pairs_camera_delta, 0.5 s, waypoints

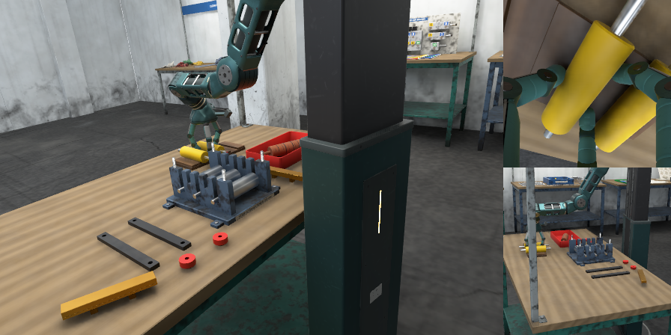R -156 -72 1264, 9 93 36, -69 32 -65, 52, tips 0 -32 154, 31 18 153, -31 18 153. Base. Camera 411, -9 -93 -36

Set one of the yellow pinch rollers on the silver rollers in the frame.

position x=-1 y=+1 z=-1 rotation rx=-0.1 ry=+0.0 rz=+0.0 grip=-17 thumb thumb_x=+0 thumb_y=+32 thumb_z=-16 index index_x=-19 index_y=-11 index_z=-6 middle middle_x=+19 middle_y=-11 middle_z=-6 | base forward=+0 left=+0 turn_left=+0.0
